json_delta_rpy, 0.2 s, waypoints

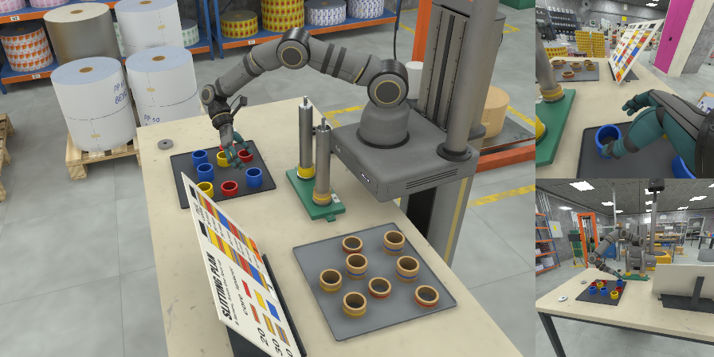R 430 -147 872, -49 39 -78, 63 78 0, 64, tips 13 0 105, 18 78 106, 4 77 105. Base. Camera 740 984 1646, -25 -77 -59, -93 35 -5

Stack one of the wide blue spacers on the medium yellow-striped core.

{"arm": {"position": {"x": 1.3, "y": 1.6, "z": -8.2}, "rotation": {"roll": 0.0, "pitch": -0.2, "yaw": -0.2}, "thumb": {"thumb_x": 0.0, "thumb_y": -0.4, "thumb_z": 0.0}, "index": {"index_x": 0.0, "index_y": 0.2, "index_z": 0.0}, "middle": {"middle_x": 0.0, "middle_y": 0.2, "middle_z": 0.0}}, "base": {"forward": 0.8, "left": 0.4, "turn_left": 0.0}}
